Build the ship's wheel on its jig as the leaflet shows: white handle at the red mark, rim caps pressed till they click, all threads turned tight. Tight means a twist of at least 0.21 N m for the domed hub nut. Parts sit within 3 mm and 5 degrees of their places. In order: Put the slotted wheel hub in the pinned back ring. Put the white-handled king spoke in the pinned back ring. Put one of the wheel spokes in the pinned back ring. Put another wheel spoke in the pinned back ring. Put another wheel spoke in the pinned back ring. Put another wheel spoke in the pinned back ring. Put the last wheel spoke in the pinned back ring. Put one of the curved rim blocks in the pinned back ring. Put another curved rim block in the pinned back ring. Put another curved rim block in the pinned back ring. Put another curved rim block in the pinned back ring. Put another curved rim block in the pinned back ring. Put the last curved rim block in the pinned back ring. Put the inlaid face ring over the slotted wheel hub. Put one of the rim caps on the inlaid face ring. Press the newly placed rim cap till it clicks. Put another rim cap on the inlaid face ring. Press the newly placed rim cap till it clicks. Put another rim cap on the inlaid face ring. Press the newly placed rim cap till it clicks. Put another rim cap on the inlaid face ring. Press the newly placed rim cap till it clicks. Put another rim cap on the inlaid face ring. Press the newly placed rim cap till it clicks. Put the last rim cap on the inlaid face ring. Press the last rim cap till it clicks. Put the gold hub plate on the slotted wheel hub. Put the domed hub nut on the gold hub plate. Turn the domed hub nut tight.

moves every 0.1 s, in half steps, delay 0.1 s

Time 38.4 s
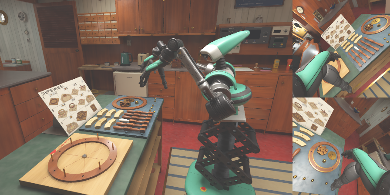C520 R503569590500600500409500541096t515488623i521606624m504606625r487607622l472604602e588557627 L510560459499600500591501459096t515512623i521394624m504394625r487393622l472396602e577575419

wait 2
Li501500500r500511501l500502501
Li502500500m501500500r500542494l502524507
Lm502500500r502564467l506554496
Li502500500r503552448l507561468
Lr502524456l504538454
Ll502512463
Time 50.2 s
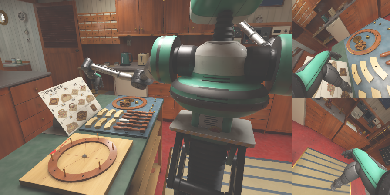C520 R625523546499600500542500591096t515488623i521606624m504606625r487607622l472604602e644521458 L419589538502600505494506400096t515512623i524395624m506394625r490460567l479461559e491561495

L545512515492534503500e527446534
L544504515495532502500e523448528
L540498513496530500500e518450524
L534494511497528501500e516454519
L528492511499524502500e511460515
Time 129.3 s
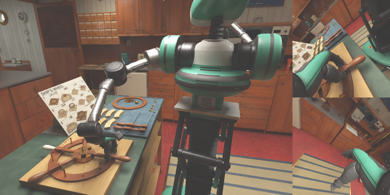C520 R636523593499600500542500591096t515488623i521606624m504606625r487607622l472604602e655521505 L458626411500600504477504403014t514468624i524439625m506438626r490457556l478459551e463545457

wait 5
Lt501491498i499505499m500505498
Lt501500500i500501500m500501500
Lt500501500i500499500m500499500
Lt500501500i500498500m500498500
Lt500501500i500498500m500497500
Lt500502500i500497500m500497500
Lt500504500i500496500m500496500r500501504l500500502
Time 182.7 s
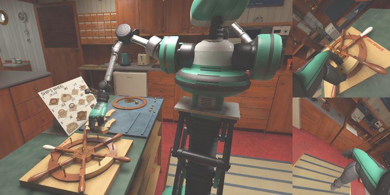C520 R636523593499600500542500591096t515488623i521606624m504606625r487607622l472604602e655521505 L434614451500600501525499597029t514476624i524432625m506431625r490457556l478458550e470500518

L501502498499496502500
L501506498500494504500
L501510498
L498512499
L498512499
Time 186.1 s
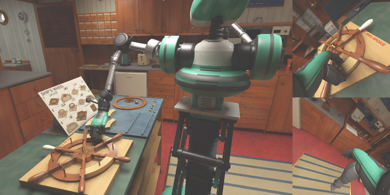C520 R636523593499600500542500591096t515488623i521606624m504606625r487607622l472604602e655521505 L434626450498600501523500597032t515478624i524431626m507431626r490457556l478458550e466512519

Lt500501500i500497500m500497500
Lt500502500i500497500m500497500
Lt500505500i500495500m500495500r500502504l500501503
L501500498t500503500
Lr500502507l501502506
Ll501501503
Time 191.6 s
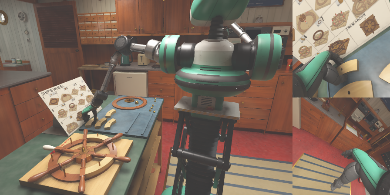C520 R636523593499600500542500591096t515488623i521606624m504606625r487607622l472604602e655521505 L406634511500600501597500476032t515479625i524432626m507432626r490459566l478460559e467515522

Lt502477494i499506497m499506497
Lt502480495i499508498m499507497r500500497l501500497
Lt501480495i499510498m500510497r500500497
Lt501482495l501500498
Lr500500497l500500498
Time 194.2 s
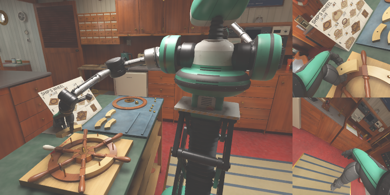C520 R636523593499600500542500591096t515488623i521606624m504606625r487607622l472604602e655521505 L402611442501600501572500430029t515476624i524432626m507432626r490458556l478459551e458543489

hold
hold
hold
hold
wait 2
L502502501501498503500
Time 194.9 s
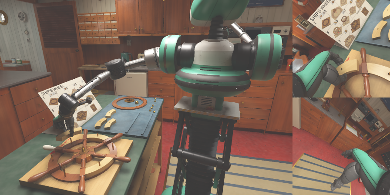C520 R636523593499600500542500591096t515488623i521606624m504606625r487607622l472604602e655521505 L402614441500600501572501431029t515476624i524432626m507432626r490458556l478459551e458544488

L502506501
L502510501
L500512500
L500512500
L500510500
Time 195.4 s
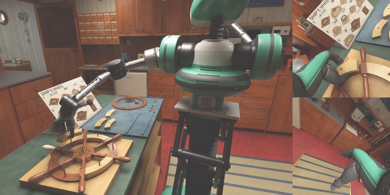C520 R636523593499600500542500591096t515488623i521606624m504606625r487607622l472604602e655521505 L402616442499600502573502431029t515476624i524432626m507432626r490458556l478459551e458545488

L499512502
L497516501t503481495m499510496r499499499
L497516501
L499514502
L499514502
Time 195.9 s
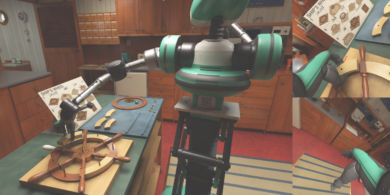C520 R636523593499600500542500591096t515488623i521606624m504606625r487607622l472604602e655521505 L402620442499600502573502431029t516477624i524432626m506432625r490457556l478459551e459546487

L499514502
L499510502
hold
Lt500481495m500508497
hold
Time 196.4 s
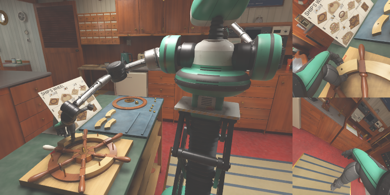C520 R636523593499600500542500591096t515488623i521606624m504606625r487607622l472604602e655521505 L401622442499600502573502431029t516477624i524432626m506433625r490457556l478458551e459547486

hold
hold
hold
hold
L500508500
L500514500
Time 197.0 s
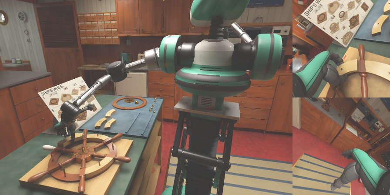C520 R636523593499600500542500591096t515488623i521606624m504606625r487607622l472604602e655521505 L402622442499600502573502431029t515477624i524433626m506433625r490457556l478458551e459547486

L501516498
L501512498
L501508498
L501504498
hold
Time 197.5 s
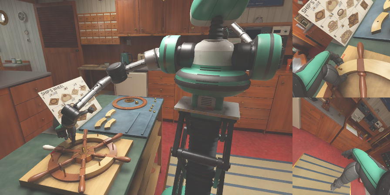C520 R636523593499600500542500591096t515488623i521606624m504606625r487607622l472604602e655521505 L402626442499600502573502431029t515477624i524433626m506432625r490457556l478458551e459549485

L500500500t502480495
hold
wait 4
Lt501490498i499505499m500504499
Lt499500500i500501500m500501500
Lt500501500i500499500m500499500
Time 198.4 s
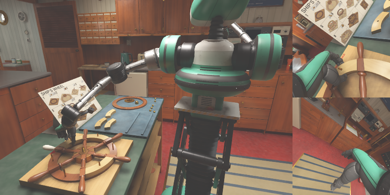C520 R636523593499600500542500591096t515488623i521606624m504606625r487607622l472604602e655521505 L402626442499600502573502431030t515477624i524432626m506432625r490457556l478458551e459549485

Lt500501500i500498500m500498500
Lt500501500i500497500m500498500
Lt500502500i500497500m500497500
Lt500505500i500494500m500495500r500502504l500501502
Lt500503500r500501504l501502505
Lr500502507l500501504
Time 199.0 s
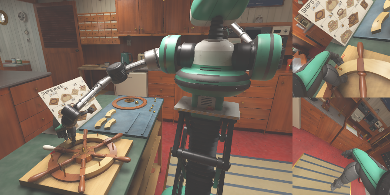C520 R636523593499600500542500591096t515488623i521606624m504606625r487607622l472604602e655521505 L402626442499600502573502431038t515481624i524428626m507428626r490458556l478459551e459549485

hold
Lr500500503l500500502
Lr500500502
Lt501499500r500500502l501500502
Lr500500502l501500502
Lr500500502
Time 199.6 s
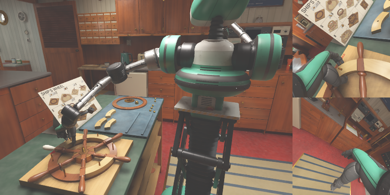C520 R636523593499600500542500591096t515488623i521606624m504606625r487607622l472604602e655521505 L402626442499600502573502431043t515482624i524424626m507425626r490459564l478460557e459549485

L502484501
L502458501l500501501
L504434512500498500500
L510422536500494500500
L519438567500486500500
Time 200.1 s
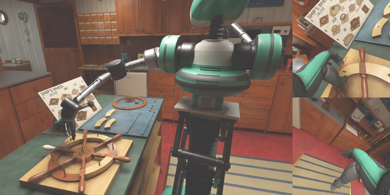C520 R636523593499600500542500591096t515488623i521606624m504606625r487607622l472604602e655521505 L402616443499600502574502432042t515482624i524424626m507425626r490459566l478461559e458545489

L529472597500480500500
L534498616501476498500
L537510621499472497500
L537512621499470497500
L539514620501470498500
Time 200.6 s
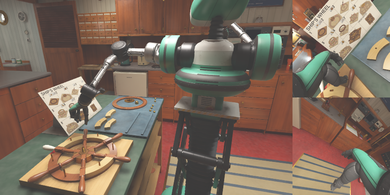C520 R636523593499600500542500591096t515488623i521606624m504606625r487607622l472604602e655521505 L410612471498600501586502450042t515482624i524424626m507425626r490459566l478461559e462523513

L536514617501470498500
L533512614501472498500
L530516604499478497500e537444521
L526528587499484497500
L519538561501488498500
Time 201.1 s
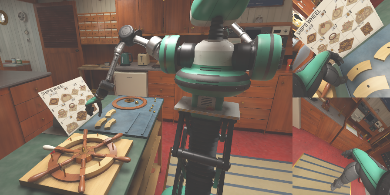C520 R636523593499600500542500591096t515488623i521606624m504606625r487607622l472604602e655521505 L420616500499600501596501472042t515482624i524424626m507425626r490459566l478461559e473501525

L509544531500492500500
L505538510
L501520503
L500504500
hold
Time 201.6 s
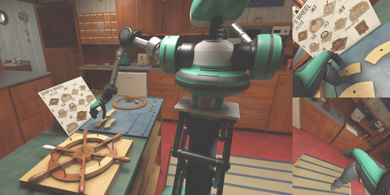C520 R636523593499600500542500591096t515488623i521606624m504606625r487607622l472604602e655521505 L422624507500600500597500476042t515482624i524424626m507425626r490459566l478461559e473504526

hold
hold
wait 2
L501508498
L501518498
L500528500
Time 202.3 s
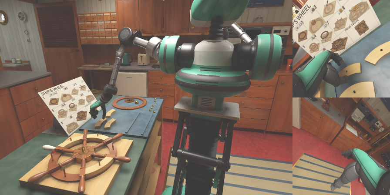C520 R636523593499600500542500591096t515488623i521606624m504606625r487607622l472604602e655521505 L422625507500600501597500476042t515482624i524424626m507425626r490459566l478461559e473505526

L498532499
L500530500
L500524500
L501516498
L500510500
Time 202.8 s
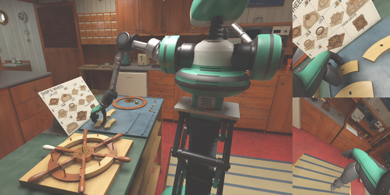C520 R636523593499600500542500591096t515488623i521606624m504606625r487607622l472604602e655521505 L422632507500600500597500476042t515482624i524424626m507425626r490459566l478461559e470511524

hold
hold
hold
Lt500495500i500506500m500506500
hold
Lt500495500i500507500m500506500
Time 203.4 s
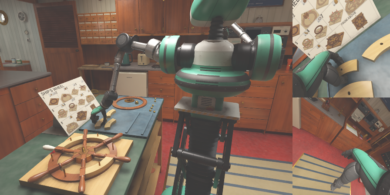C520 R636523593499600500542500591096t515488623i521606624m504606625r487607622l472604602e655521505 L422634507500600501597500476041t515481624i524425626m507426626r490459566l478461559e469512524

Lt500496500i500507500m500506500
Lt500501500i500507500m500501500
Lt500495499i500503499m500503499l501500500
Lt501486497i499504498m499505497r500500498l501499498
Lt502479495i499506498m499508497r500500497
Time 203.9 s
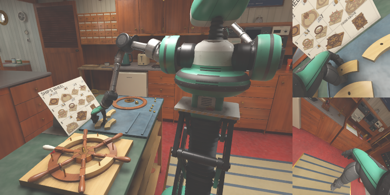C520 R636523593499600500542500591096t515488623i521606624m504606625r487607622l472604602e655521505 L422634507500600501597500476032t515480625i524433626m507432626r490459566l478461559e469512524

Lt502480495i499508498l501500497
Lt501480495i499510497m500510497r500500497l501500498
Lt501481495r500500497l501500498
Ll500500498
Lr500500497l500500498
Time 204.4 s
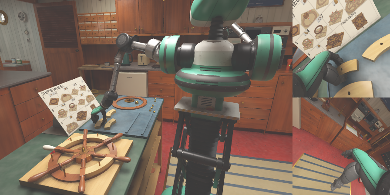C520 R636523593499600500542500591096t515488623i521606624m504606625r487607622l472604602e655521505 L422634507500600501597500476029t515477624i524432625m506432625r490460562l479460556e469512524

hold
Lr500499497l500499498
L500484500
L500456500
L501428492500496500500r500499498l500499498e524444509
L501410477500488500500
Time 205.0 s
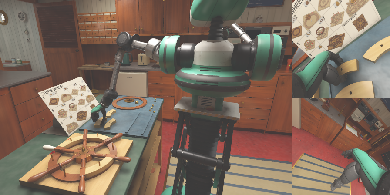C520 R636523593499600500542500591096t515488623i521606624m504606625r487607622l472604602e655521505 L421630507500600501597501476029t515477624i524433625m506432625r490459558l478459552e471509525

L499418448501478498500
L498444411501468498500
L497470385500462500500r500499499
L495486376500456500500e483528493
L495492374500452500500e478532489
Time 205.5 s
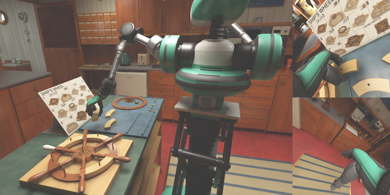C520 R637523593499600500542500591096t515488623i521606624m504606625r487607622l472604602e655521505 L421613489500600501600500499029t515477624i524433625m506432625r490458556l478459551e475499525

L495492374498448499500
L497492374498446499500
L497492374498444499500e473544481
L495492374498444499500
L493492373497442501500
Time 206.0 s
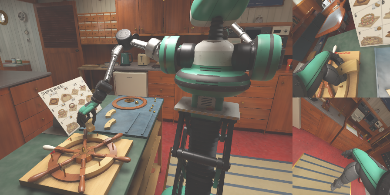C520 R636523593499600500542500591096t515488623i521606624m504606625r487607622l472604602e655521505 L420611456501600501589499545029t515477624i524433625m506432625r490457556l478459551e468508521

L496494376499442502500
L496492376499444502500
L495490374498448499500
L495492374498450499500
L496492376499454502500
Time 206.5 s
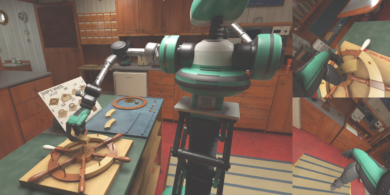C520 R636523593499600500542500591096t515488623i521606624m504606625r487607622l472604602e655521505 L419609422501600501556499583029t515477624i524433625m506432625r490457556l478459551e461525511

L496492383499460502500
L497496392499468502500
L498502405499476502500
L500516429499484502500
L501530458
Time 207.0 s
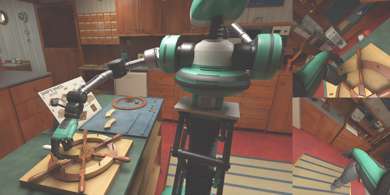C520 R636523593499600500542500591096t515488623i521606624m504606625r487607622l472604602e655521505 L418609392501600501526499597029t515477624i524433625m506432625r490457556l478459551e459546490

L501530481
L500516496
hold
hold
hold
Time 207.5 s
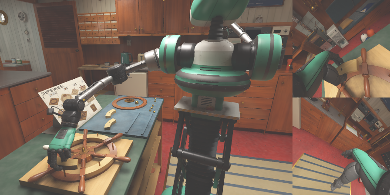C520 R636523593499600500542500591096t515488623i521606624m504606625r487607622l472604602e655521505 L418614386500600500523500597029t515477624i524433625m506432625r490457556l478459551e460550484

hold
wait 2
L500502500501500496500
L500508500502500494500
L501510498
L500512500
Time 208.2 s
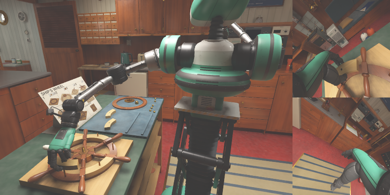C520 R636523593499600500542500591096t515488623i521606624m504606625r487607622l472604602e655521505 L418615386502600501523498597029t515477624i524433625m506432625r490457556l478459551e460551483

L500512500
L500512500
L501514498
L499516497
L499516497
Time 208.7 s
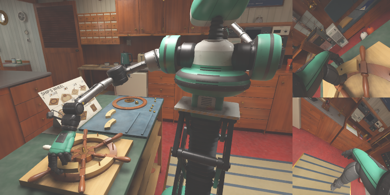C520 R636523593499600500542500591096t515488623i521606624m504606625r487607622l472604602e655521505 L418618386503600501523498597029t515477624i524433625m506432625r490457556l478459551e460552482

L499514497
L501514498
L501514498
L501510498
hold
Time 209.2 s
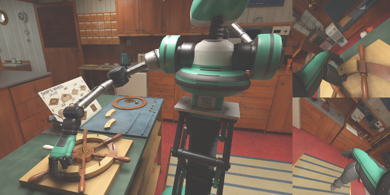C520 R636523593499600500542500591096t515488623i521606624m504606625r487607622l472604602e655521505 L418622386503600501523498597029t515477624i524433625m506433625r490457556l478459551e461554481

hold
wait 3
L500508500
L500514500
L501516503
L501512503
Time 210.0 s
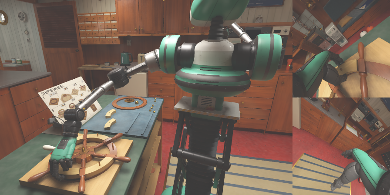C520 R636523593499600500542500591096t515488623i521606624m504606625r487607622l472604602e655521505 L418625386503600501523498597029t515477624i524433625m506433625r490457556l478459551e462554480

L499508502
L500506500
hold
hold
hold
hold
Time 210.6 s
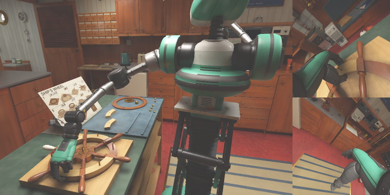C520 R636523593499600500542500591096t515488623i521606624m504606625r487607622l472604602e655521505 L418627386502600501523498597031t515478624i524433625m507432625r490457556l478459551e462555480

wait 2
Lt501490498i499505499m500504498
Lt500501500i500501500m500501500
Li500499500m500499500
Lt500501500i500498500m500498500
Lt500501500i500498500m500498500
Lt500502500i500497500m500497500
Lt500505500i500494500m500494500r500500503l500500502
Lt500503500r500501504l500501503
Lt500501500r500502507l501502506
Ll500501503
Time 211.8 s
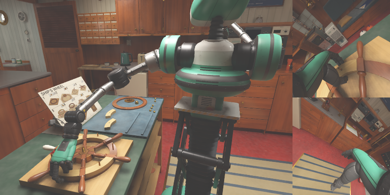C520 R636523593499600500542500591096t515488623i521606624m504606625r487607622l472604602e655521505 L418627386502600501523498597043t515483624i524425625m507425626r490458559l478459553e462555480

Lr500500504
Lr500500502l500500502
Lr500500502l500500503
Ll501500502
Lr500500502l501500502
L500484500r500501501
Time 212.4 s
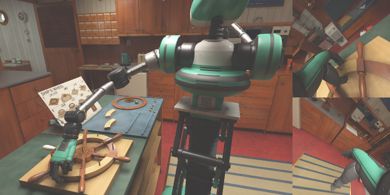C520 R636523593499600500542500591096t515488623i521606624m504606625r487607622l472604602e655521505 L418627386502600501523498597043t515482624i524425625m507425626r490459565l478460558e462555480

L500456500
L501432513500504500500l500501501
L506422534500510500500
L511436565500520500500
L516466596500530500500
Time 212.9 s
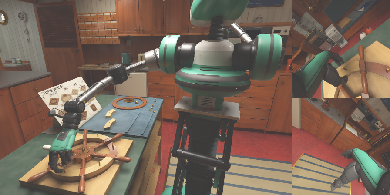C520 R636523593499600500542500591096t515488623i521606624m504606625r487607622l472604602e655521505 L418614389502600501526498597043t515482624i524425625m507425626r490460566l479461560e459549487

L519492617500538500500
L521504622500542500500
L521508622501546498500
L522508620501550498500
L520508619500554500500
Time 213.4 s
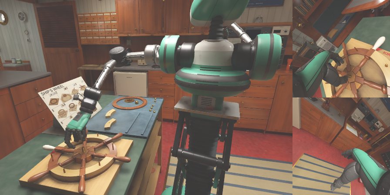C520 R636523593499600500542500591096t515488623i521606624m504606625r487607622l472604602e655521505 L423611418501600500557499582043t515482624i524425625m507425626r490460566l479461560e460528509

L519508621502556501500
L519508621503556499500
L519508621503558499500
L519508621502558501500
L519508621502556501500
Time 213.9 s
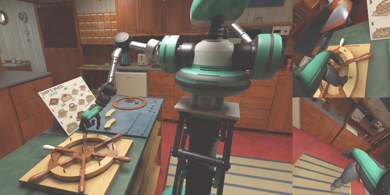C520 R636523593499600500542500591096t515488623i521606624m504606625r487607622l472604602e655521505 L429613451501600500590499544043t515482624i524425625m507424626r490460566l479461560e467510519

L519508621502552501500
L519508621502550501500
L520508619502546501500
L518508614503540499500
L517514601503534499500
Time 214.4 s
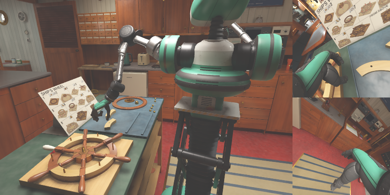C520 R636523593499600500542500591096t515488623i521606624m504606625r487607622l472604602e655521505 L434614483499600500600501499043t515482624i524425625m507425626r490460566l479461560e475501527

L514524585503526499500
L509536559502518501500
L503544531500510500500
L502536511500506500500
L501518503
